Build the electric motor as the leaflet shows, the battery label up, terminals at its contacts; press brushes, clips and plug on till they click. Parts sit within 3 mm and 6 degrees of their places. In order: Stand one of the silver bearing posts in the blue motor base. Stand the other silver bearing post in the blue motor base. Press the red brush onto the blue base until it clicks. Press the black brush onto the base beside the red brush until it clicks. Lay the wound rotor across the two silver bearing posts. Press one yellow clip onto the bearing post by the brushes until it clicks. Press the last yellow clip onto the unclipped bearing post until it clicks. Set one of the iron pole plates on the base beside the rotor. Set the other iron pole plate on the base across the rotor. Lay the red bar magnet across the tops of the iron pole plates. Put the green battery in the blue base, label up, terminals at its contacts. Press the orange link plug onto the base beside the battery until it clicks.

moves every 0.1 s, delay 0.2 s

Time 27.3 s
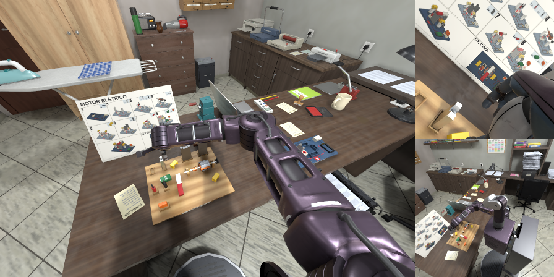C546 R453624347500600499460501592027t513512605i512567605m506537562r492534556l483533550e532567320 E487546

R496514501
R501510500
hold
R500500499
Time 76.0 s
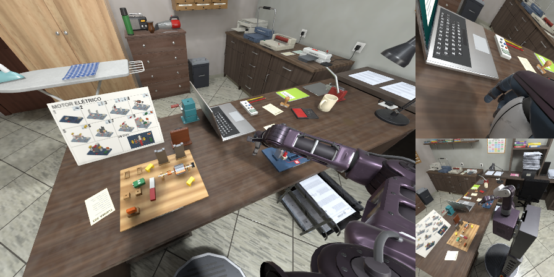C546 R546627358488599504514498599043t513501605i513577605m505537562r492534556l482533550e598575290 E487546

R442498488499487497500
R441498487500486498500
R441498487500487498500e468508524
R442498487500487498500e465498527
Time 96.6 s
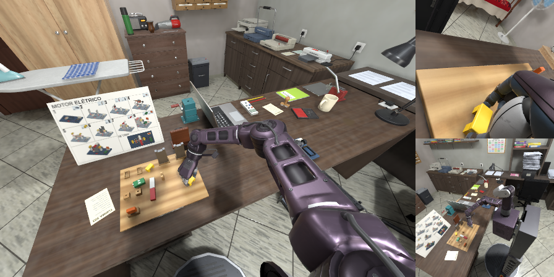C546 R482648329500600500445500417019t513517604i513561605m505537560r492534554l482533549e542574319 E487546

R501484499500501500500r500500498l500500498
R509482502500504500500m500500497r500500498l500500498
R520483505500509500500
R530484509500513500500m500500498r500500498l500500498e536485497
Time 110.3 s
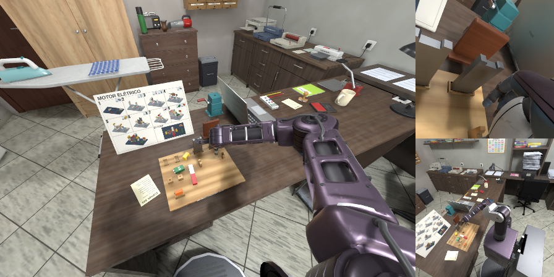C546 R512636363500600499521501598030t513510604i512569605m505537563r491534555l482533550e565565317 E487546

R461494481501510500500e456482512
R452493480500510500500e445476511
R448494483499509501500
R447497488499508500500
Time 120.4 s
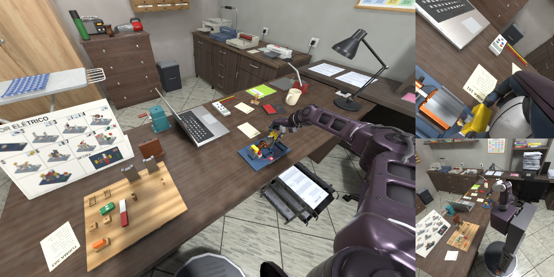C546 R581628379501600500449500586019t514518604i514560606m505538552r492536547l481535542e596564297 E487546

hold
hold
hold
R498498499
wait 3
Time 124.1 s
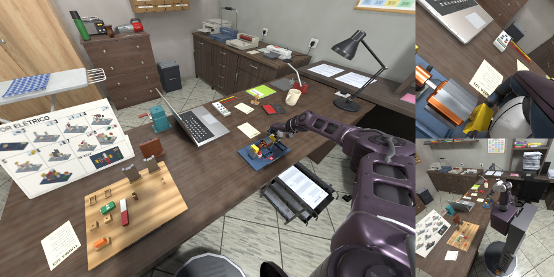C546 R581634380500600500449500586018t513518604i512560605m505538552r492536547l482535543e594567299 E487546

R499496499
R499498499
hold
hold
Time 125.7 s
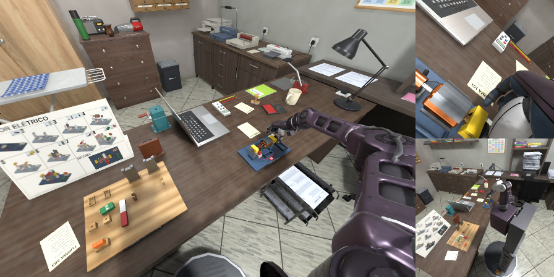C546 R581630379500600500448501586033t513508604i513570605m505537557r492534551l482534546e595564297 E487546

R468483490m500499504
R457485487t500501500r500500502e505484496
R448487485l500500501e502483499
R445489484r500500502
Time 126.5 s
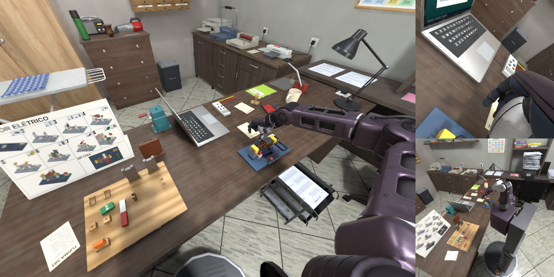C546 R548619369501600500448501586030t512510604i512569605m505536562r492534555l482533550e596554297 E487546

R443494483e482494517
R444494483e478494519
R444495483
R445495484
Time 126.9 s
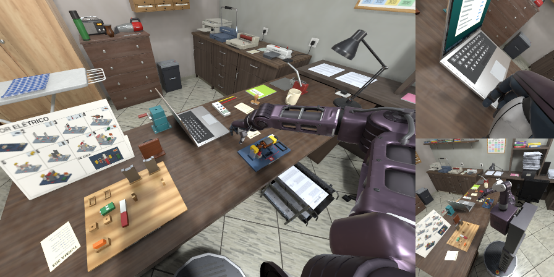C546 R526617362500600500447500585030t512510604i512569605m505536562r492534555l482533550e588552304 E487546

R444495483
R444495483500499500500
R444496483e462497520
R444497484
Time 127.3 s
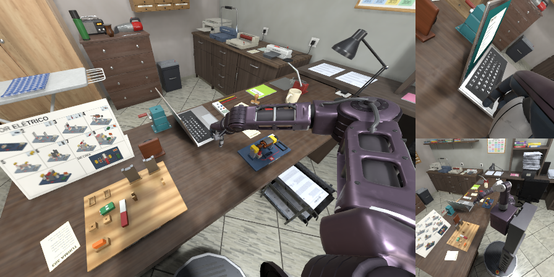C546 R504615356500600500447500585030t512510604i512569605m505536562r492534556l482533550e576552312 E487546

R443496484
R444497483
R444497483e452502512
R444498483e449500509
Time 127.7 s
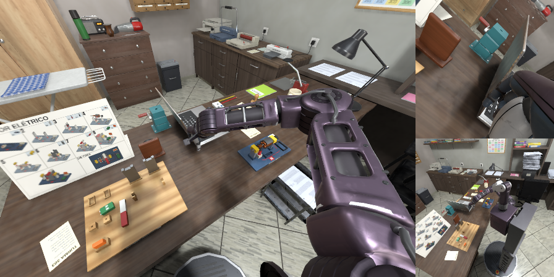C546 R482614349500600500447501585030t512510604i512569605m505536562r492534556l482533550e559551319 E487546

R445498483e451499505
R444498483500499501500e450501502
R444498483
R443499483
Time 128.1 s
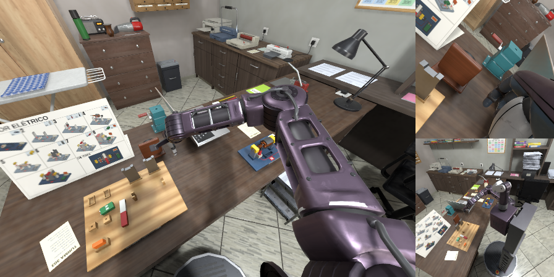C546 R460613343500600499447501584030t512510604i512569605m505536562r492534556l482533550e538551321 E487546

R445501483501500500500
R444501483501499500500
R447502483
R452504485
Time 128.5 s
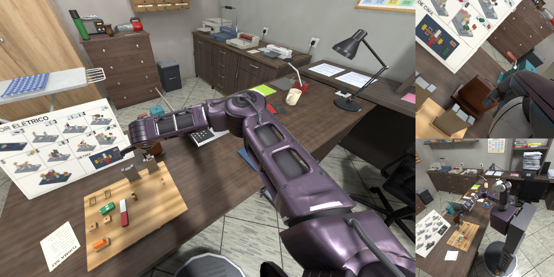C546 R437614336500600499446501584030t512510604i512569605m505536562r492534556l482533550e517555318 E487546

R462506488e467532483
R473509492e478535486
R487514496
R496515499
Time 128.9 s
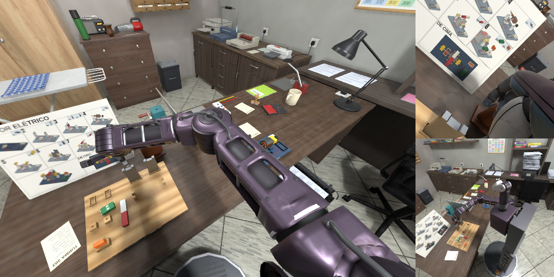C546 R421617331500600499446501584030t512510604i512569605m505536562r492534556l482533550e502565311 E487546

hold
R501503500
hold
hold
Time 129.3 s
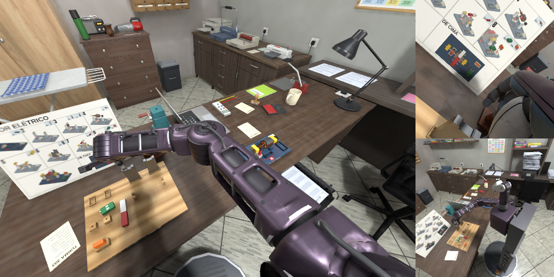C546 R420620331500600500445500584030t512510604i512569605m505536562r492534556l482533550e501567310 E487546

hold
hold
R501500499
hold
R501500499
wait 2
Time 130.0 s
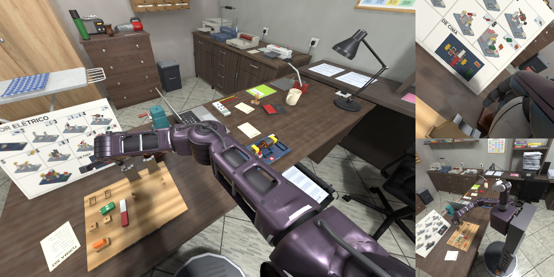C546 R420620331500600500445500584030t512510604i512569605m505536562r492534556l482533550e501568310 E487546

R501506499t500511500i500489500
R501512499499499500500t501510499i501490499m500500499r500500499l500500499e501513498
R500517499t500504500i500496500m500501500r499500500l500500499e501519496
R500517500t500503500i500497500l499500500
R500516499500500500500t500502501m500500501r500500501l500500501
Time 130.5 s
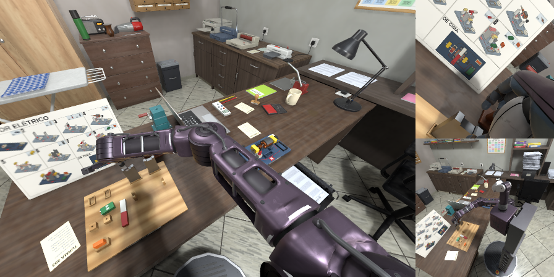C546 R421624331500600499445501583018t513518604i513560605m505536562r492534555l482533550e502572310 E487546

R500512499
R500507499t500508498i501491498m500499500r501500500l501500500
Rt502522493i503477492m500500497r500500498l500500498
Rt499500500i500501500m499500500r500500499l500500499
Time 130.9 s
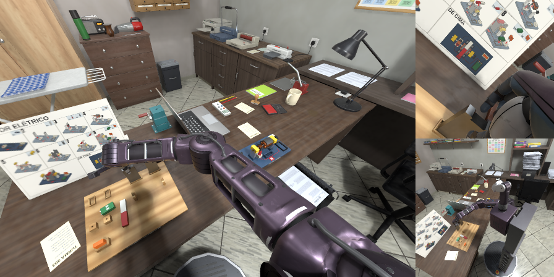C546 R421630331500600498445501583015t513520605i513559605m505536563r492534556l482533551e501575308 E487546

Rt499494502m500500501
Rt499491502i499511503r500500501l500500501
Rt500495501i499505501
Rt500506500i499497500
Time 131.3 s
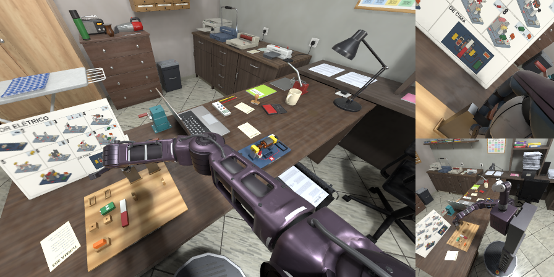C546 R421630331500600499445501583010t512523604i513556605m505536562r492534555l482533549e501575308 E487546

Ri500494500
hold
Rt500505500i500495500
Rt500504500i501494500
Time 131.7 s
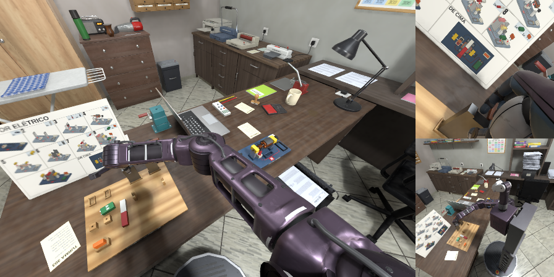C546 R421630331500600499445501583007t512526605i512555605m506536563r492534555l482533550e501575308 E487546

Rt500504500i501494500
Rt500501500i501494500
Rt501508497i501493497m500500499
Rt502516494i502486494m500500497r500500498l501500498
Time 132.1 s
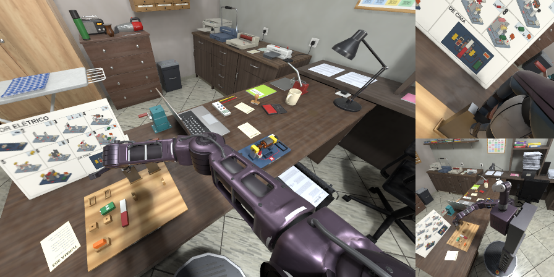C546 R421630331500600499445501583002t512528605i513550606m506536563r492534555l482533550e501575308 E487546

Rt503523490i504481490
R500495499t503521491i504481491m500500497r500500497
R500486499m500500497l501500498
R503478497t502520492r500500498
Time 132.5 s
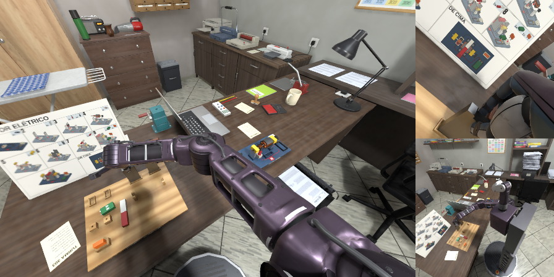C546 R421630331500600499445501583000t513530604i513549605m506536560r492534554l482533548e501575308 E487546

R508474494m500500497r500500498l500500498
R518474489
R531475484m500500497r500500498l500500498e530486517
R544479481e539477520
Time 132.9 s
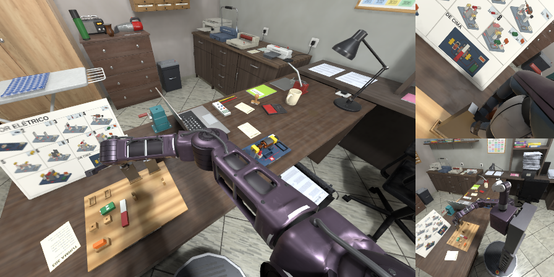C546 R423622330500600499445501583000t513530604i513549605m506537557r492534551l483533546e506571312 E487546

R552482482m500500498r500500498l500501498e545464520
R557485486e547454517
R559487491e548454511
R559488496499501499500m500501499r500501499l500501499e553470507
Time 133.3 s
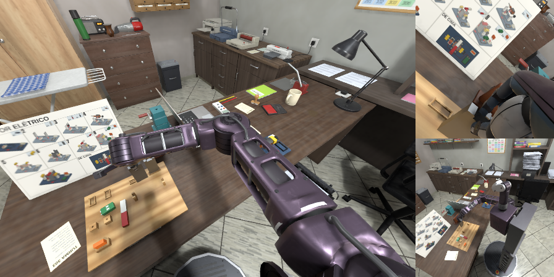C546 R440615324499600499445500583000t512530604i513549605m506537554r492534549l482533544e523559319 E487546

R560488501
R559489506
R559490510
R557491513m500500499r499501499l500501499
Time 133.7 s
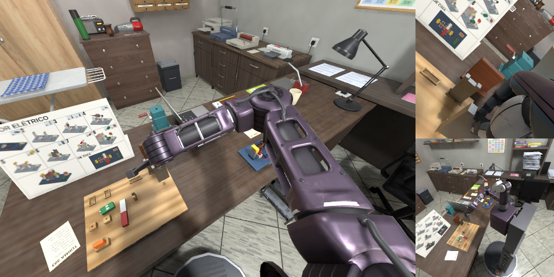C546 R464610323499600499445500584000t512530604i513549605m506537553r492534548l482535543e545551321 E487546

R556492517500501499500e560493484
R555493520e558493479
R554493523e554494475
R552494525e549498473
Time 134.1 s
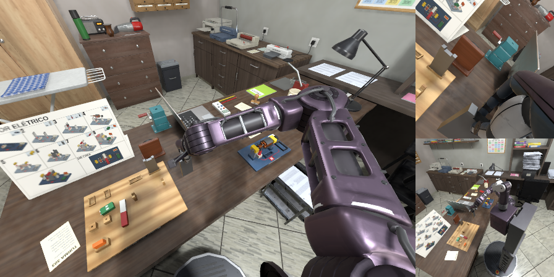C546 R487608330500600499446501584000t512530604i513549605m506538553r491535547l482535543e569549315 E487546

R552493529e544499472
R550494529e537500473
R549494531501501500500e532499474
R549495532
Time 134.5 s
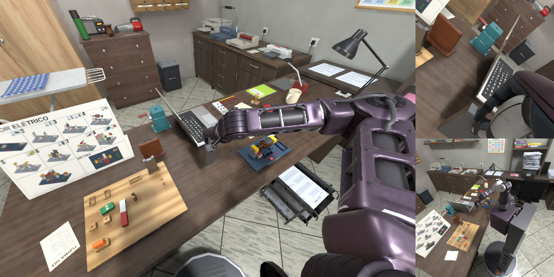C546 R508605341500600499446501584000t512530604i513549605m506538553r491535547l482536543e587548305 E487546

R548495533
R548497533
R548497534
R547497534501501499500
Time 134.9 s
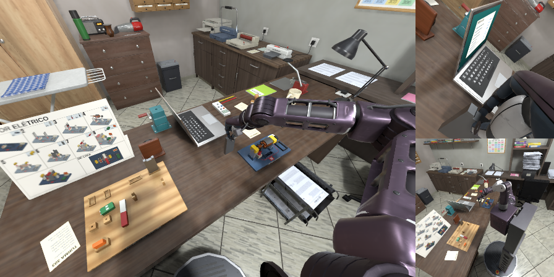C546 R527604354499600499447500585000t512530604i513549605m506538553r491535547l482536543e596549297 E487546

R547497534
R547498534
R547499533t504521492r500501499e496503505
R544501530e493502508
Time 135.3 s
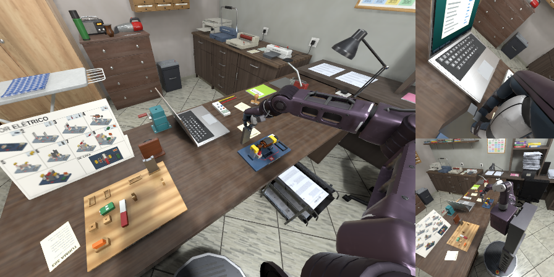C546 R544604367500600500447500585000t512530604i513549605m506538553r491535547l482536543e597551295 E487546

R540503524
R530508516
R517514508
R506523502
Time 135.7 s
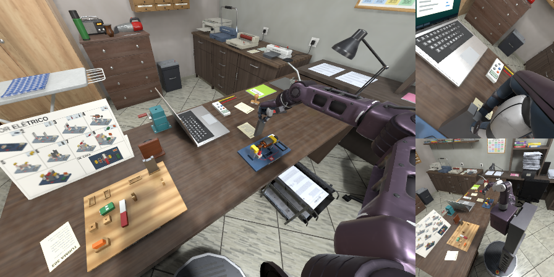C546 R564605380499600500447500585000t513530604i513549605m506538553r491536547l482536542e594553298 E487546

R501531499
R499532498
R499525498
R499514499
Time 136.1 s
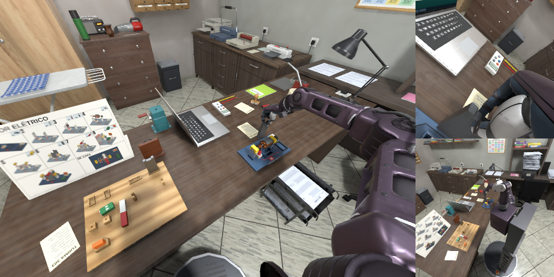C546 R567616382500600500447500585000t513531605i513549605m506538553r491536547l482536542e593558300 E487546

R499505498
hold
hold
hold
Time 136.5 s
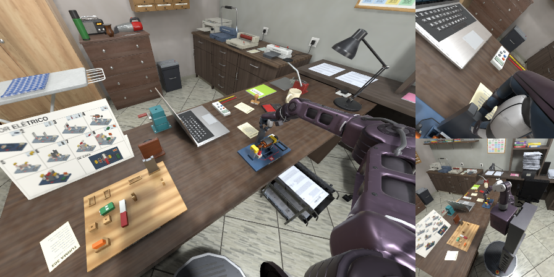C546 R567622382500600500447500585000t513531605i513549605m506538553r491536547l482536542e592560300 E487546

hold
hold
R498497499
hold
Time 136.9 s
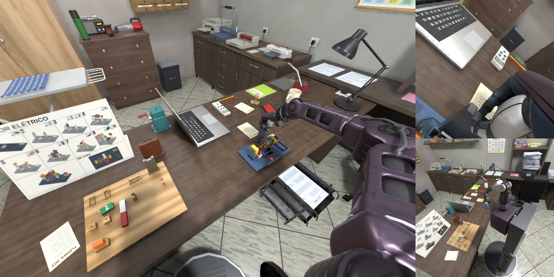C546 R567622382500600500447500585000t513531605i513549605m506538553r491536547l482536542e592560300 E487546

R498497498
hold
hold
hold
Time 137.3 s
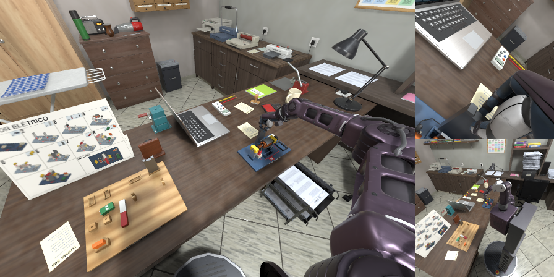C546 R567622382500600500447500585000t513531605i513549605m506538553r491536547l482536542e592560300 E487546

R500498498
R501500497
R501502496499500500500
R501503496
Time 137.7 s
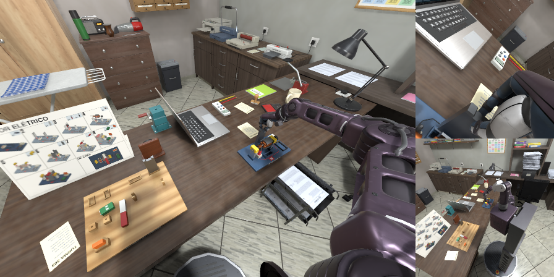C546 R567622382500600500447500585000t513531605i513549605m506538553r491536547l482536542e593560300 E487546

R501502496499500500500
R501502496
R501503497
R500504498
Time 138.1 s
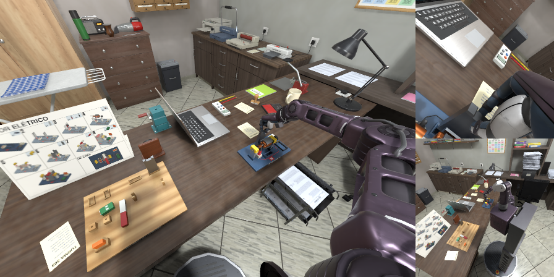C546 R568624381500600499448501585000t513531605i513549605m506538553r491536547l482536542e593561299 E487546

R499504498
R499504498
R499503499
R499503499
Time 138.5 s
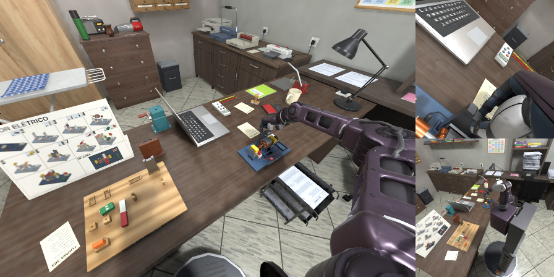C546 R568626380500600499447501585000t513531605i513549605m506538553r491536547l482536542e593562299 E487546

R499503499
R499504498
R499502498
hold
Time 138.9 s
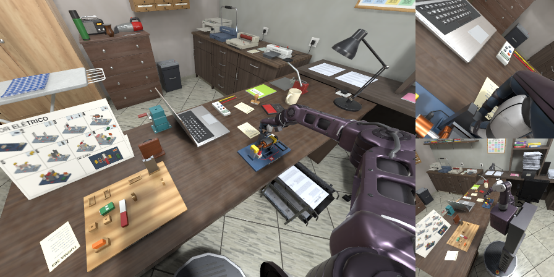C546 R568628380500600499448501585000t513531605i513549605m506538553r491536547l482536542e592563300 E487546

R499500499
R499500499
hold
R499501498t501516494i502485495
R499500499t501505498i501495498
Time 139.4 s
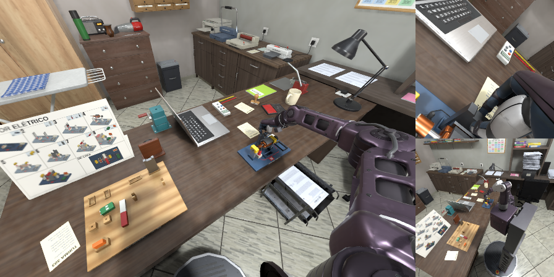C546 R568629380500600499448501585000t513531604i513550605m506538553r491536547l482536542e592564300 E487546

Rt500499500i500501500
R499499499t501496500i500503500
R499497499t501495500i500505500
R499491499t500490500i500509500m500499504r500499503l500499503e501493500
R498485498t500492500i500506500l500499502
R492482495t499495500i499503500m500500505r500498506l500499504
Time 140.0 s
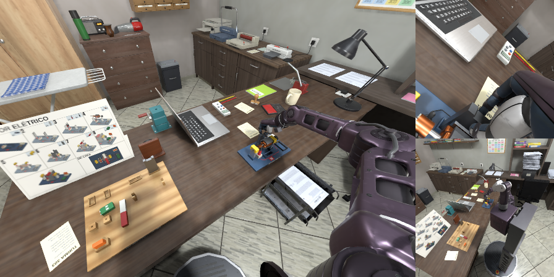C546 R568629380500600499447501585005t513527604i513553605m506538553r491536547l482536542e592564300 E487546

R483484491t500499500m499500505r500499503l501498505
R471486484m499500505
R461488476m500500504r500500502
R455490470500499500500m500500502
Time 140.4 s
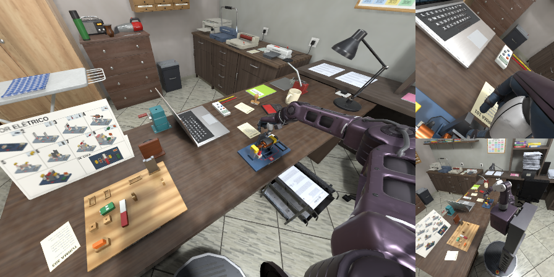C546 R564623378500600499448501585015t513520605i512559605m505537559r491534552l482533548e594558298 E487546

R453491467m500500502l500500501
R452493465r500500502e501491498
R452494465e498492502
R451494465e494495506
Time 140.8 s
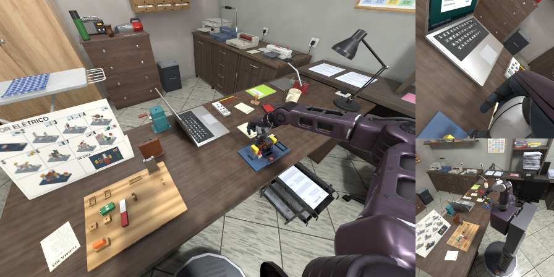C546 R546619367501600499447501585014t513520605i512559605m505536562r492534554l482533549e597555296 E487546

R451494465r500500501e493498508
R451495467e489499512
R451496468e484500516
R449497469500499500500e476501521
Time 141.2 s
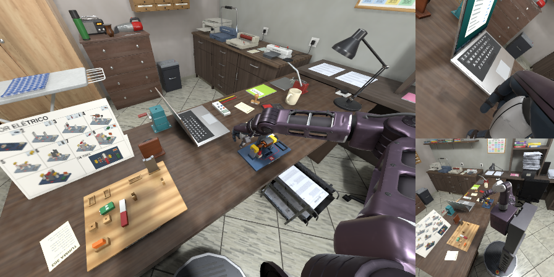C546 R530617354501600499447501585014t513520605i512559605m505536562r492534555l482533550e595553298 E487546

R449496471e472500523
R447496473
R445497475
R445497479
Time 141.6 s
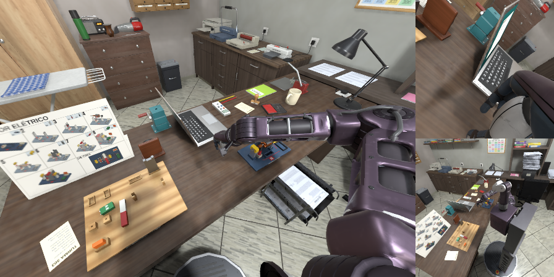C546 R508615341501600499446501584014t513520605i512559605m505536562r492534555l482533550e582553309 E487546

R444497482e448499524
R443498486
R442499491500499500500
R442500496
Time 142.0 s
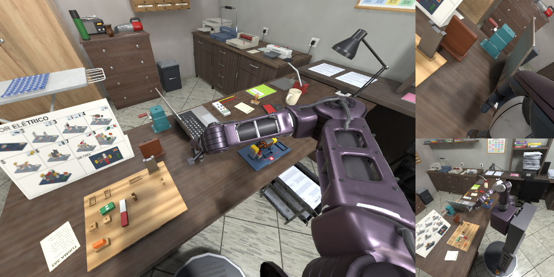C546 R486614332501600499446501584014t513520605i512559605m505536562r492534555l482533550e561554318 E487546

R441499502e442502507
R442501508e445502503
R444501514e448504500
R448502519e452505496
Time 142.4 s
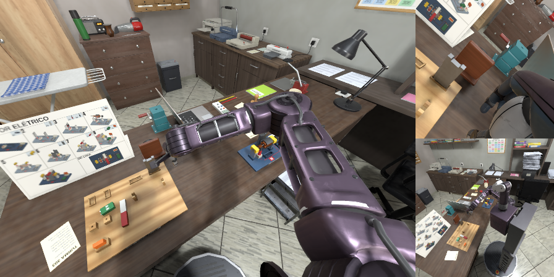C546 R462614332501600499445502584014t513520605i512559605m505536562r492534555l482533550e538555321 E487546

R454504521
R465506520
R477508516
R489512510
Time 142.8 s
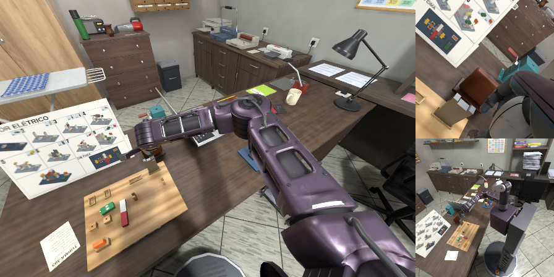C546 R442615339501600498445502584014t513520605i512559605m505536562r492534555l482533550e521557319 E487546

R497514505
R500510500
hold
hold
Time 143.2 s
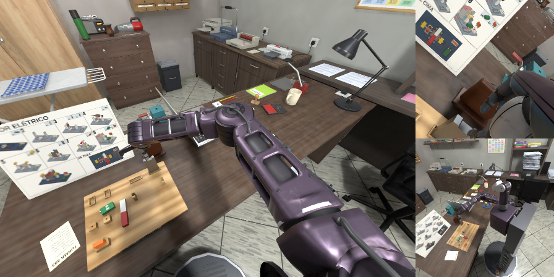C546 R438620342501600498445502584014t513520605i512559605m505536562r492534555l482533550e517561318 E487546

R501499500501500500500
hold
hold
R500505500499499500500
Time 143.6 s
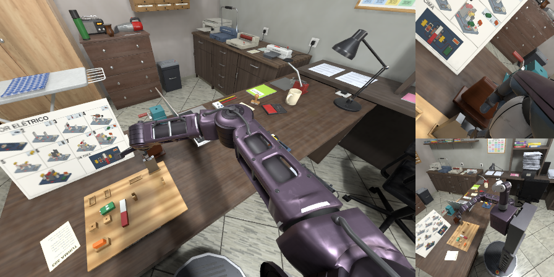C546 R438621343501600499445501584014t513520605i512559605m505536562r492534555l482533550e517561318 E487546

R500511500499498501500
R500516500
R500517500499499500500
R500514499
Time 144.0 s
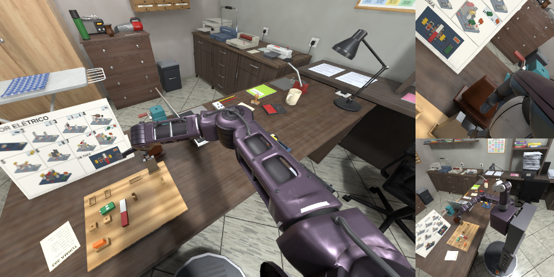C546 R438624343500600498444501583014t513520605i512559605m505536562r492534555l482533550e518564318 E487546

R500511499500500500500
R500506499
hold
hold
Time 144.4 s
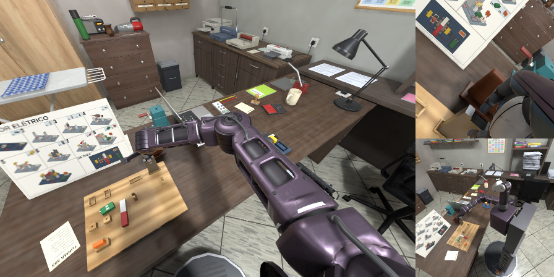C546 R438629343500600498444502583014t513520605i512559605m505536562r492534555l482533550e517567317 E487546

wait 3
R500500499
hold
hold
R500500499t500505500i501495500
hold
Rt499505500i500495500
Rt500505500i500495500
